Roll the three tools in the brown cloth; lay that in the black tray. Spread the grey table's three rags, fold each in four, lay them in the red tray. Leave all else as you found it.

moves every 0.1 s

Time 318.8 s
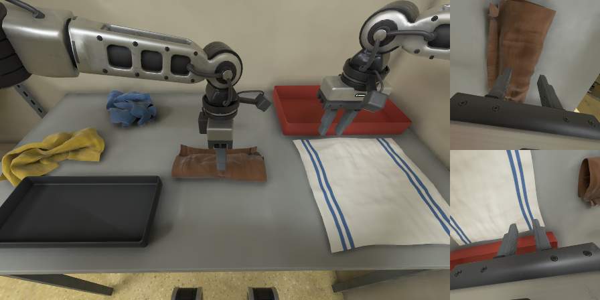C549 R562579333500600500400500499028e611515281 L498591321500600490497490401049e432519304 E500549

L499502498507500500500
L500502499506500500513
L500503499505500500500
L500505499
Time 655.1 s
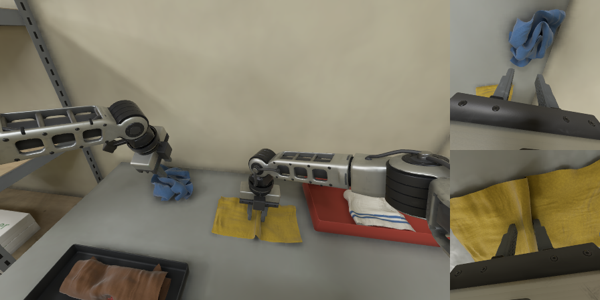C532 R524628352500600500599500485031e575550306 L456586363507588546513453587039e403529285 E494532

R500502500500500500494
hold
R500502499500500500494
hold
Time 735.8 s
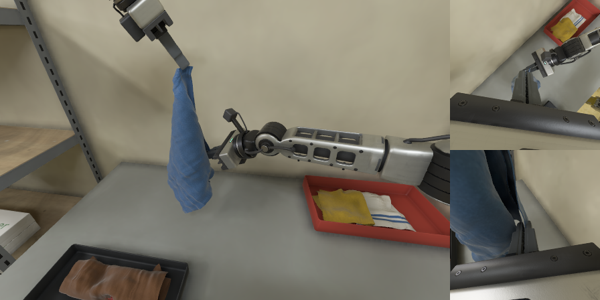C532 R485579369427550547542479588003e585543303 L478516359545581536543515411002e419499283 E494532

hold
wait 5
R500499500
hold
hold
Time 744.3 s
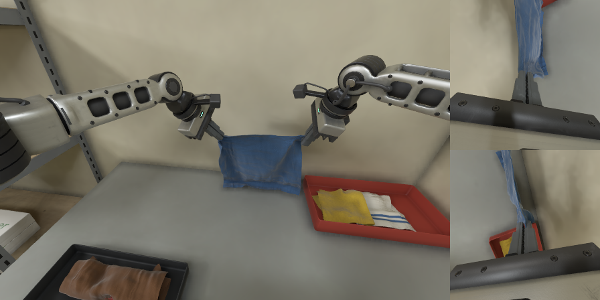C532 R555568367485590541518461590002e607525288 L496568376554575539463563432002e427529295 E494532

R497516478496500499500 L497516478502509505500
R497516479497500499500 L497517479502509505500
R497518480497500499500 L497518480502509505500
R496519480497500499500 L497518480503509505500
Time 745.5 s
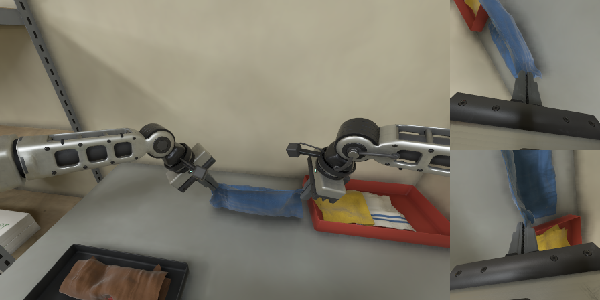C532 R551594341489594532517470594002e615533280 L492594349551582527427557462002e410536289 E494532

R497522479498500499500e502503497 L497522479502510504500
R496522479498500499500e502503498 L497522479502510505500
R496521479498500499500 L496522479503511505500
R496524478497500499500 L496524478503511504500
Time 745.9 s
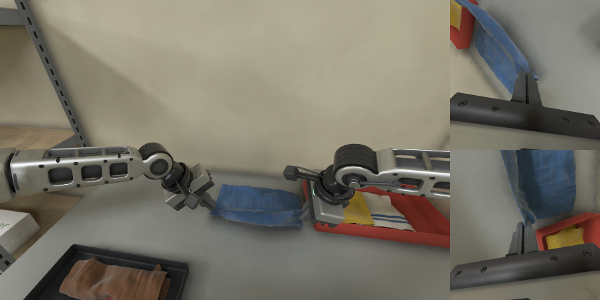C532 R550603331490595529517473595002e615535279 L491603340549584522419553477002e408538288 E494532

R497524478497500499500 L497524478502511504500
R496523478498500499500 L497524478502511504500
R497523479498500499500 L497523479502511504500
R497521480 L496521480502510504500
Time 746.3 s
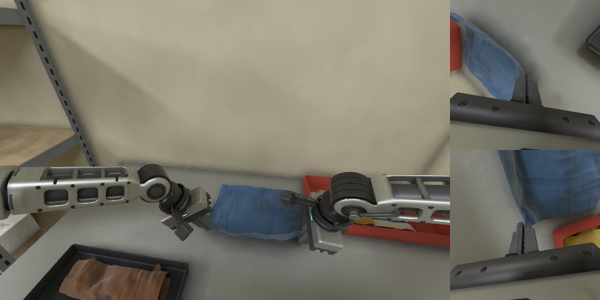C532 R549613322492596526517476596002e616538279 L490613331547586517413549491002e405542286 E494532

R497519482499500499500 L497519482502508503500
R497517483499500498500 L497517484502507502500
R497516484 L498516486501506502500
R498514485 L498514487501505502500
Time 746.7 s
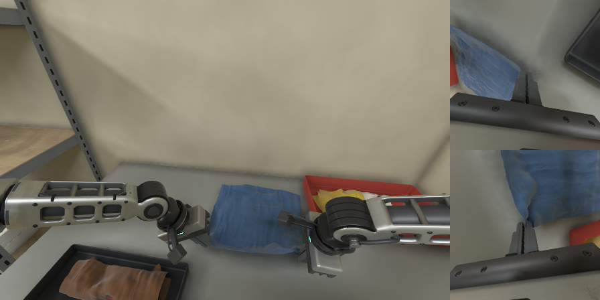C532 R547620315494597525516476596002e615542279 L489621324546588514411546501002e404545285 E494532

R498512487500500499500 L499512487501505502500
R498511488 L498511488502504502500
R498510490 L498510491501503501500
R499508492 L499507493501502501500
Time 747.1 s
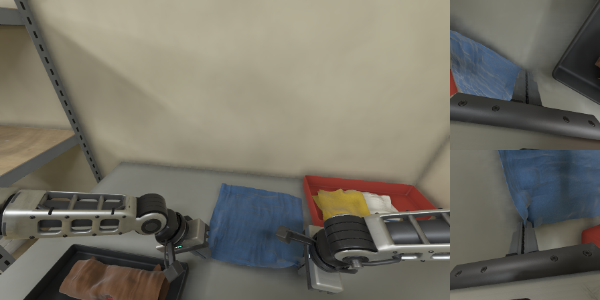C532 R547625311495597525516476596002e614545280 L488625320545588514411544507002e404547284 E494532

R499504495 L499504496
hold
hold
hold
R501500498 L499501500
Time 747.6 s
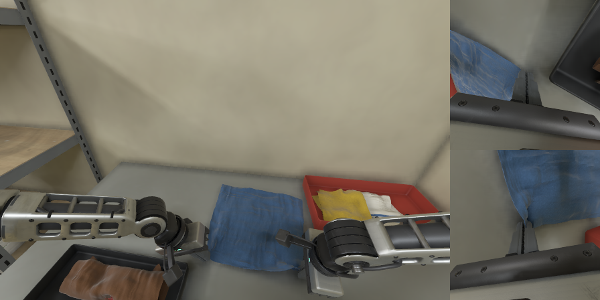C532 R546625310495597525516476596002e614545280 L488626319544589514410544507002e403547284 E494532

R502501496 L498501499500500501500
R503502495 L497502498
R502502495500500499510e500498500 L498501499500500501510e501495502
R502501496500500499505 L498501499500500501505e500495501
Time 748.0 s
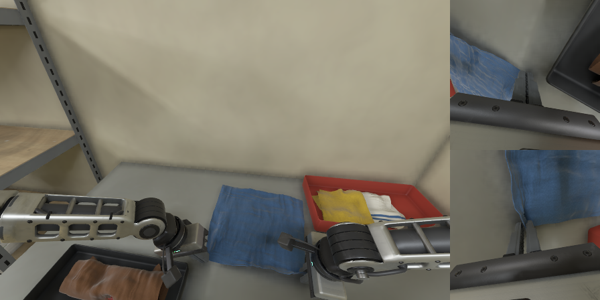C532 R547626308495597525516476596012e615545279 L487626319543589514410543507004e403547284 E494532

R501500498 L498500500500500501508
R501500498
R500500498500500500512 L498501500500500500504
R501500498
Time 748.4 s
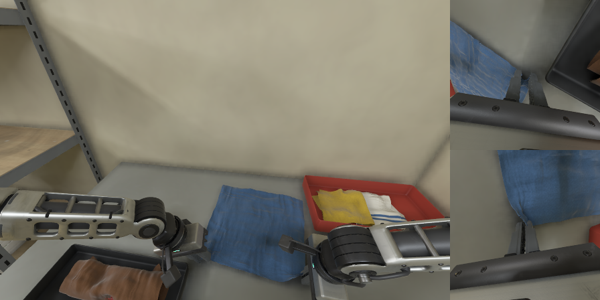C532 R548626307495597525516476596012e615545279 L486626319543589514410542507015e403546284 E494532

R501500497 L498502499
R502500494 L496501500
R503499492 L493499500500500501500
R503497491 L493497500500500502500
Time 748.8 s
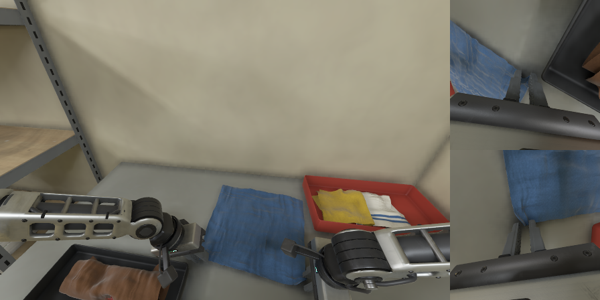C532 R549626305495597525516476596016e616545277 L485626319543589514410542508015e402546283 E494532

R503495492500500500503 L495494501500500502504
R502491496499500500500 L498489502501501502500
R501485500499500500507 L500484504502503503506
R500479504499500500500 L502479506503506505500
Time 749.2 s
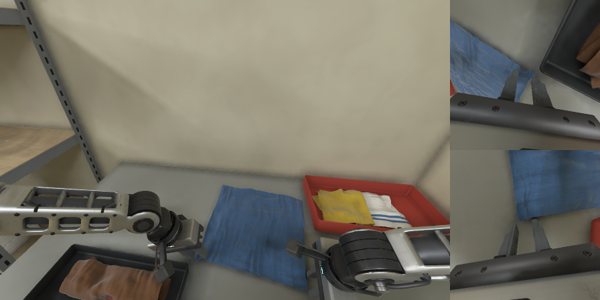C532 R550622303495597525516476596026e618543275 L483622319540591515408539510025e401543284 E494532

R500476506498500500504 L503477507504508506505
R501477507498500499500 L504479508505510506500
R501482507498500499500 L504483509505510505500
R501488508498500499500 L504489510504510505500
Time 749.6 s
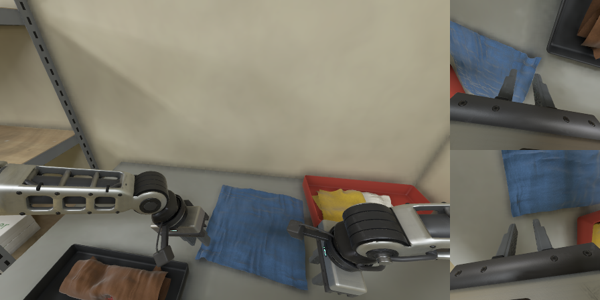C532 R550613305496597522516479596030e619540274 L485613323534593516408530524030e404537286 E494532

R500493509498500500505 L503493509504511505504
R500496510498500500500 L504495509504512505500
R501496511 L504496510504512506500e513491507
R502496511498500500500e496495505 L505497510504513506500
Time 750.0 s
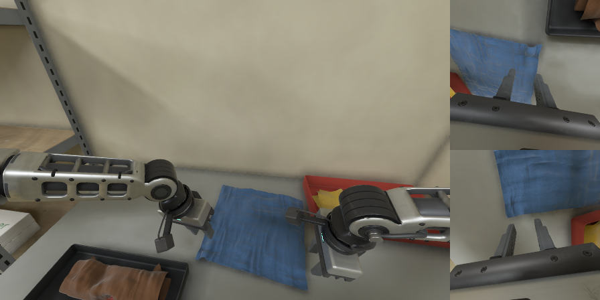C532 R550610309496598520516481597035e618538275 L486610327529594516411521541034e409534289 E494532

R501497512498500500503e496495506 L505497511505514506504
R501497513498500500500e496495506 L505497511505515506500
R501497513 L505497511504516506500
R501497514499500500500 L505497511504517506500
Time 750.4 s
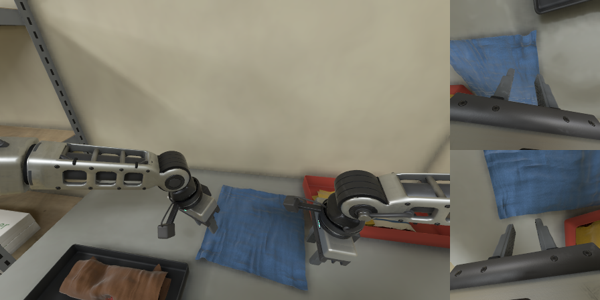C532 R550609315496599517516484597038e617537278 L488609331524596516421510561038e415532291 E494532

R501498515498500499504 L505497511504517506503
R501497515 L505497512503517505500
R502497515499500500500 L506498513503518506500
R502498515498500500500 L506499512503518506500
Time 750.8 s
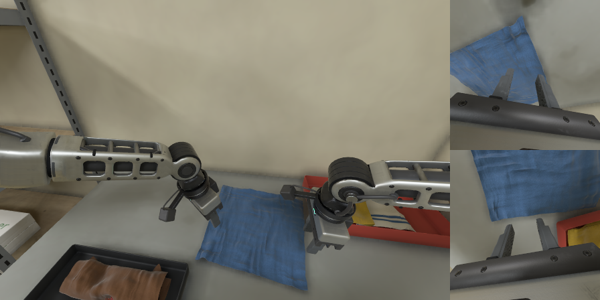C532 R551608321497599514516486598042e615536280 L491608336520597515439500579041e420533294 E494532

R502498516498500500500 L506498511503518506500
R501498515 L505498511503517505500
R501499515499500500503 L505498511503517505504
R501499514498500500500 L504498511503517505500
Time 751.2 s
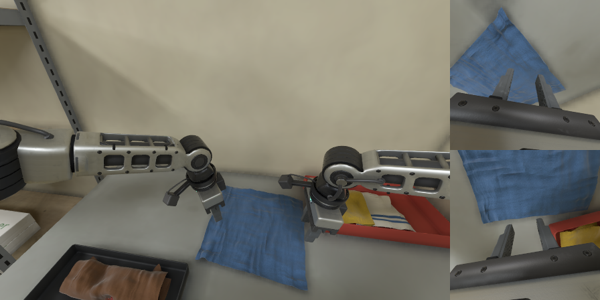C532 R552607328497599512516489598043e612536283 L493607341516598514462493592044e426534295 E494532

R501499514498500500503 L505498511502516505500
R501498514499500500500 L505499511502515505500
R501499513499500500500 L505499510502515504500e515498503
R501499512 L504499509501514504500e513500502
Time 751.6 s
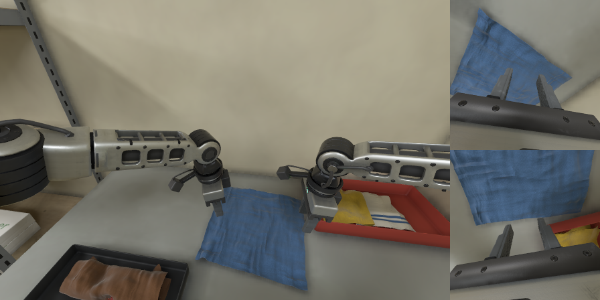C532 R552607333497600510516491598046e610536286 L495607346513598514485488598045e432534297 E494532

R501499511499500500500 L504498509501513504500e512500501
R501499510499500500500 L504499507501512503503
R501499509499500500503 L503499507501511503500
R501499508 L502499506501509503500
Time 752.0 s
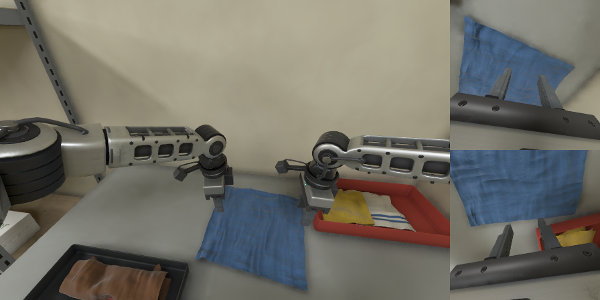C532 R552606338497600508516493599049e608536288 L496606349510599513503487599048e437534297 E494532

R501499506 L503499505501507502500
R500499503 L502500503501504501500
hold
hold
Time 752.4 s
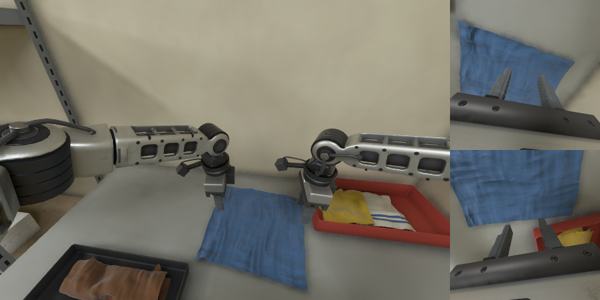C532 R552606339497600508516493599049e607536289 L497606350509599513511486598048e439535298 E494532

L500500500500500500500
hold
R500501500499500500500 L500501500
R500507500498501499500 L500506500498502501500
R499513499498503499500 L499512502497504503500
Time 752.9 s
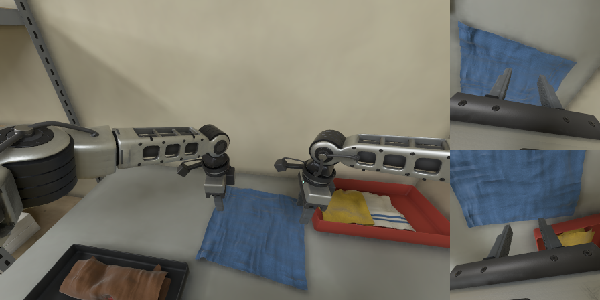C532 R552608339498600506516494598049e607536289 L497608351508599511513488598048e440536298 E494532

R498519498498504499500 L499518503496505504500
R498521497497504500500 L499521503495506504500
R498522497496504499500e493506506 L499523503495506504500
R498522498497504499500e493505506 L499522503495505504500
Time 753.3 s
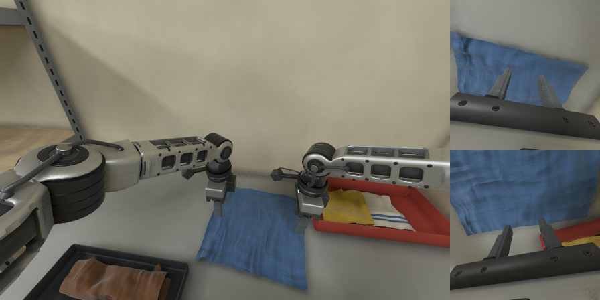C532 R551616338499600502522499597049e604539292 L497616352503600504521496598048e448542298 E494532

R498520499498504499500 L499520502496504504500
R499517499 L499517501497503502500
R499513499499501500500 L500513501499502501500
R500511499 L500511500e509504498
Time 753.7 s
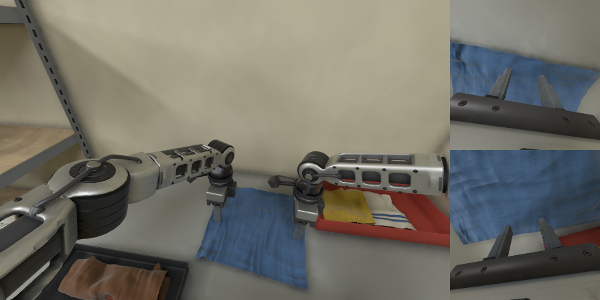C532 R551622338500600500526500597049e602541293 L496622352500600500525500597048e455548296 E494532

R500510500 L500509501
R500509500 L500509500
R500508500 L500509500
R500506500 L500507500
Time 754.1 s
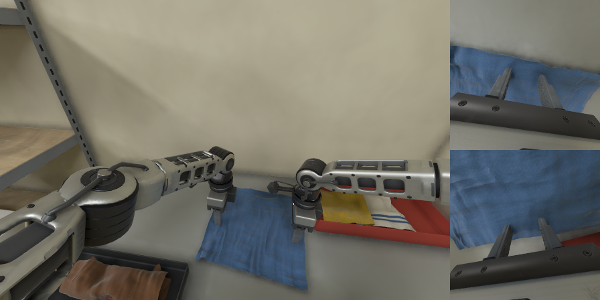C532 R551627338500600500526500597049e601543294 L496627352500600500525500597048e458550295 E494532

R500505500 L500505500
R500504500 L500504500
hold
R500502500500500500497
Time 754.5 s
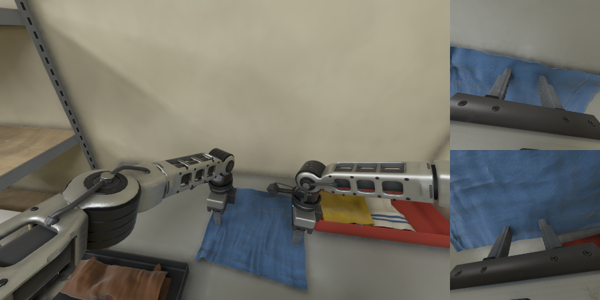C532 R551628338500600500525500597049e600544294 L496628353500600500525500597048e458552295 E494532

hold
hold
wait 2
L500502500500500500497
R500502500500500500495 L500502500500499500491
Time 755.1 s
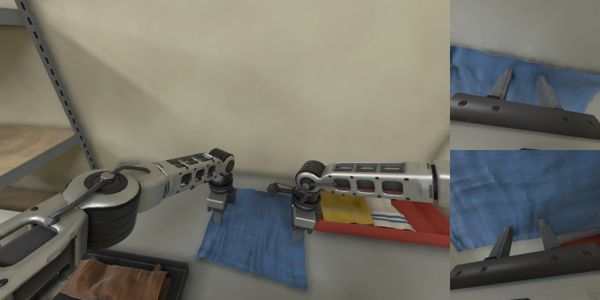C532 R551628338500600500526500597046e600544294 L496628352500600500525500597040e458552295 E494532

hold
R500501500500500500495 L500502501500500500497
hold
R500501500500500500495 L500502500500500500494
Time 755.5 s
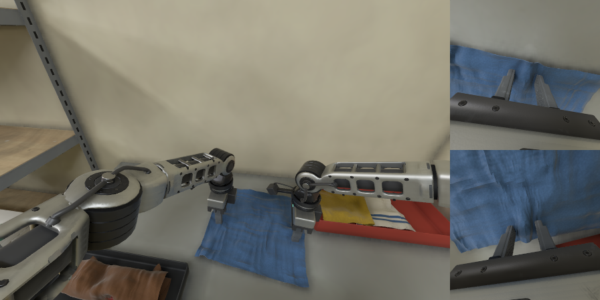C532 R551628338500600500525500597032e600544294 L496628353500600500525500597031e459552295 E494532

hold
R500501500500500500495 L500501500500500500496
hold
R500501500500500500495 L500501500500500500494
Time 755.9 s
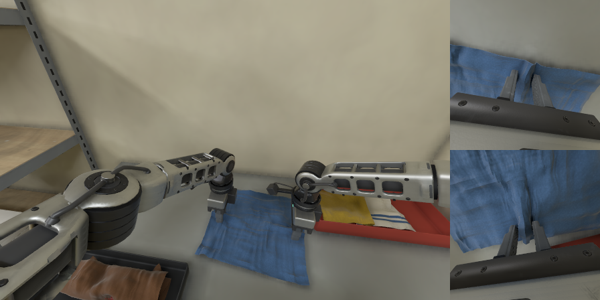C532 R551628338500600500525500597022e600544294 L497628352500600500525500597021e459551295 E494532

hold
R500501500500500500495 L500501500500500499496
hold
R500501500500500500495 L500501500500500500495
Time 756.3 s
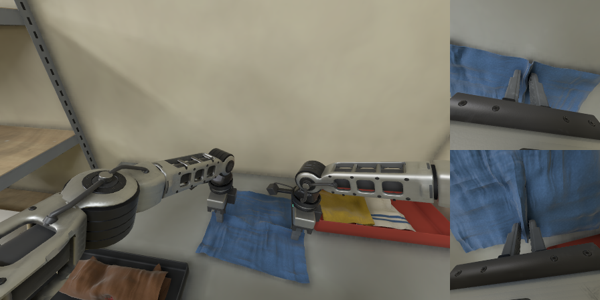C532 R551628338500600500525500597012e600544294 L497628352500600500525499597013e458551295 E494532

hold
R500501501500500500497 L500501500500500500496
hold
R499501500500500500495 L501501500500500500495
